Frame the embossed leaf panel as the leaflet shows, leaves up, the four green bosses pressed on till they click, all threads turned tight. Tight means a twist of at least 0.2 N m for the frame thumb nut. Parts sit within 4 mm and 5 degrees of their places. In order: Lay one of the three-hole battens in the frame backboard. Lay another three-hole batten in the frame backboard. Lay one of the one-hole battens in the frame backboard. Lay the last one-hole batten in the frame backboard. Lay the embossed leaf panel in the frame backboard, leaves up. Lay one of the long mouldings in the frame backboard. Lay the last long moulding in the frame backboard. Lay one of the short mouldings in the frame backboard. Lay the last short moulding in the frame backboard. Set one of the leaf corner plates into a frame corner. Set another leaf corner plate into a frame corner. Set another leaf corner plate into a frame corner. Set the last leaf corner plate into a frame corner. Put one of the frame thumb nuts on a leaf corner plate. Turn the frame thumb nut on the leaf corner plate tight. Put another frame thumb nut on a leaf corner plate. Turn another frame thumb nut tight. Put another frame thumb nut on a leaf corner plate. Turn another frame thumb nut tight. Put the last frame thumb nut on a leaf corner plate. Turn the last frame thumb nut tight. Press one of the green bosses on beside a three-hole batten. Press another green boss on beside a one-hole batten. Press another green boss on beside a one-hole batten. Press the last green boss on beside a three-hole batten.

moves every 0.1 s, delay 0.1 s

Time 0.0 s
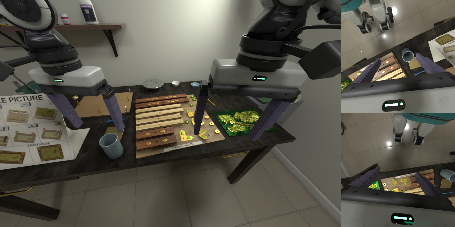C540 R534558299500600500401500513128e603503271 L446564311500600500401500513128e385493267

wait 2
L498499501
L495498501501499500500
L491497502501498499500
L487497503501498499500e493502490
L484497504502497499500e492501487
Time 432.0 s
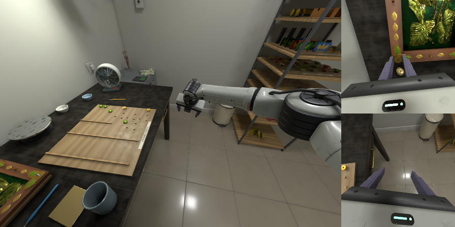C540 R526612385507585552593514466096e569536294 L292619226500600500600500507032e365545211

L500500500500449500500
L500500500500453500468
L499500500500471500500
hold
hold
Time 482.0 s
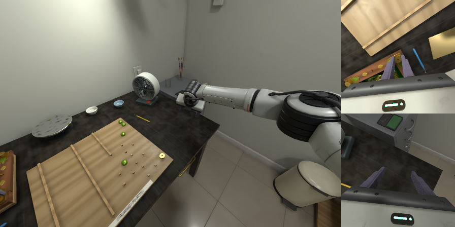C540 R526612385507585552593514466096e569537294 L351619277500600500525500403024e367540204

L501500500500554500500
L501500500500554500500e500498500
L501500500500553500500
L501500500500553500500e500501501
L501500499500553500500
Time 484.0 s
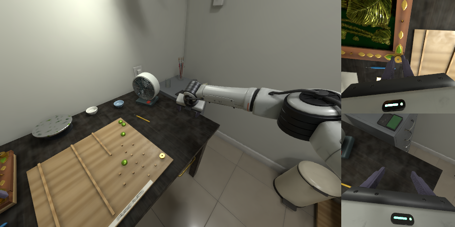C540 R526612385507585552593514466096e569536294 L352619277500600500566500575024e367537205

L500500500500531500500
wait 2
L500500500500500500500
hold
L500500500500500500510
L500500500500500500509
hold
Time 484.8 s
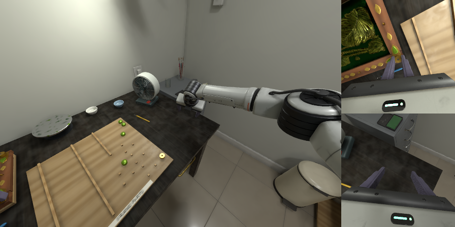C540 R526612385507585552593514466096e569536294 L352619277500600500584500554024e367536205

hold
L500500500500497500500
L500500500500478500500
L500500500500459500500e499503499
L500500500500451500500
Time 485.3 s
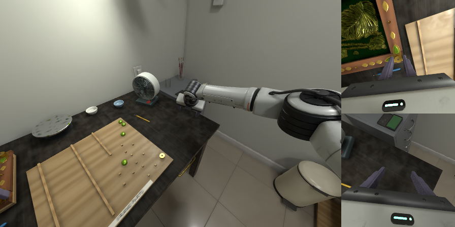C540 R526612385507585552593514466096e569536294 L352619277500600500569500572033e367536205

L500500500500449500500
L500500500500449500500e499501499
L500500500500449500500
L500500500500449500500e499502499
L500500500500449500500
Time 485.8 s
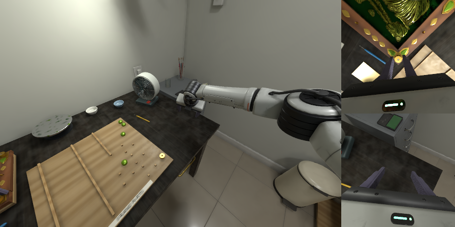C540 R526612385507585552593514466096e569536294 L352619277500600500479500598033e367537205

L500500500500449500500e500503500
L500500500500449500500
Re500500501 L500500500500450500500e500503500
L500500500499450500500
L499500500500449500500e500503501
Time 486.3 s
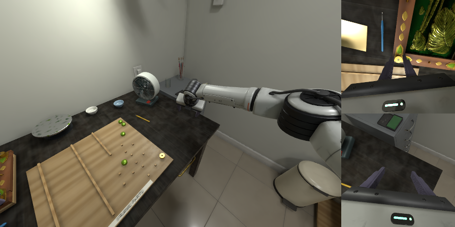C540 R526612385507585552593514466096e569537294 L352619277500600500407500537033e367539204

L500500500500449500500
L500500500500449500500
L500500500500449500500e500501500
L500500500500449500500
L500500500500449500500e501504498
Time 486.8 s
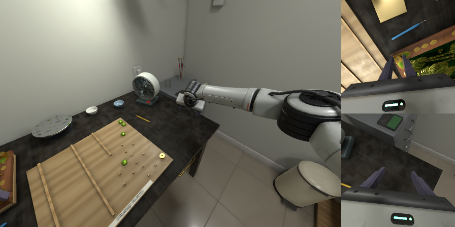C540 R526612385507585552593514466096e569537294 L351619277500600500424500435033e367539205

L501500500500449499500
L500500500500449500500
L500500500500450500500e500502500
L500500501500450500500
L500500500500449500500e501505498
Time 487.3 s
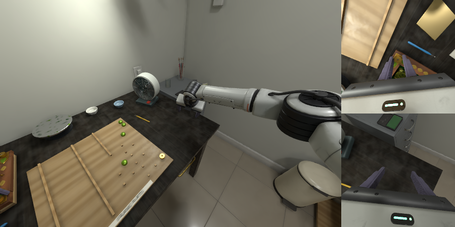C540 R526612385507585552593514466096e569537294 L352619277500600500501500400033e367540205

L500500500500449500500
L500500500500449500500
L500500500500449500500e500503500
L500500500500449500500
L500500500500453500468
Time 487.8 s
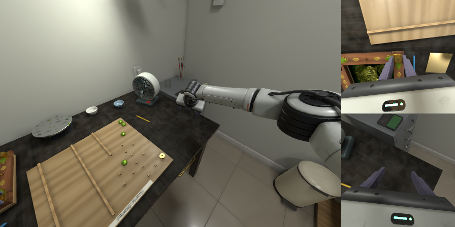C540 R526612385507585552593514466096e569537294 L351619277500600500589499455033e367541205

L500500500500471500500e501503498
L500500500
hold
L500500500500504500500
L500500500500522500500
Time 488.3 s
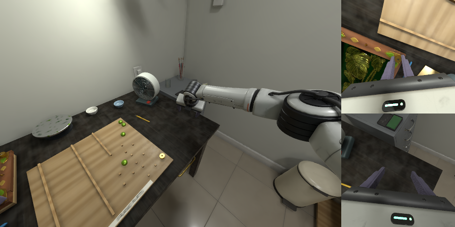C540 R526612385507585552593514466096e569537294 L351619277500600500597500477024e367543204

L500500500500542500500
L500500500501550500500e500497500
L500500500501551500500
L500500500500551500500e500500500
L500500500500551500500
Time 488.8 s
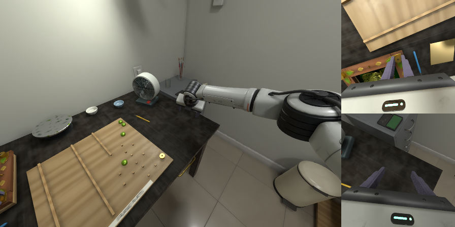C540 R526612385507585552593514466096e569537294 L351619277500600500542500409024e367541205

L500500500500551500500e500500500
L500500500500551500500
L501500500500551500500
L501500500500552500500e500499500
L500500500500552500500
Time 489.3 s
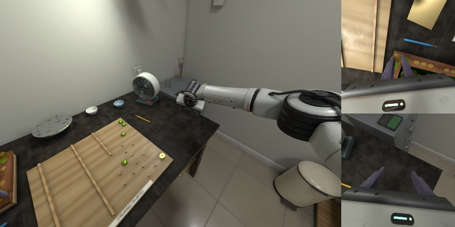C540 R526612385507585552593514466096e569537294 L351619277500600500447500415024e367540205

L500500500500551500500
L500500500500551500500e500498500
L500500499500551500500
L500500499500551500500e501501498
L500500499500552500500
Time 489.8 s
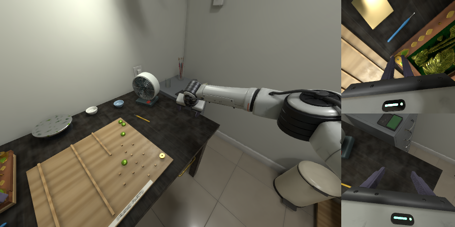C540 R526612385507585552593514466096e569537294 L351619277500600500400500497024e367539205

L500500499500552500500
L500500500500551500500e500498500
L500500500500551500500
L500500500500551500500e500500501
L500500499500552500500
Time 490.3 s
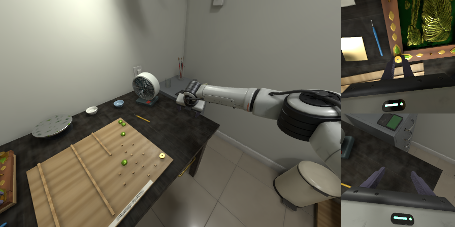C540 R526612385507585552593514466096e569537294 L352619277500600500435500576024e367538205

L500500499500549500500e499499500
L500500500500531500500
hold
hold
hold
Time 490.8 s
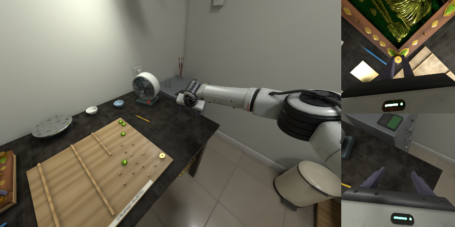C540 R526612385507585552593514466096e569537294 L351619277500600500484500599024e367537205

L500500500500502500510
hold
L500500500500501500500
hold
hold
hold
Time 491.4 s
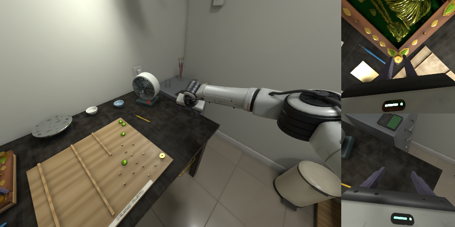C540 R526612385507585552593514466096e569537294 L351619277500600500485500599034e367537205

hold
hold
L506489502500499500504
L514479504500497500500
L531482509500490500500e499500502
L547491515500482500500e496503510
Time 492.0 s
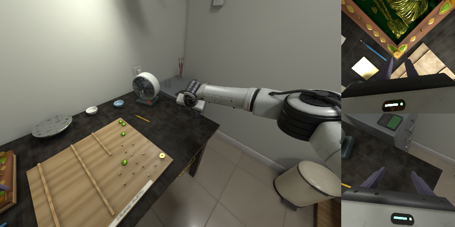C540 R526612385507585552593514466096e569537295 L359613279500600500478500598038e367537205

L555497519500476500500e493502519
L558500519499472499500e491501526
L560501519500469499500e492502532
L560501519500467499500e491502540
L559501519500465499500e493501547
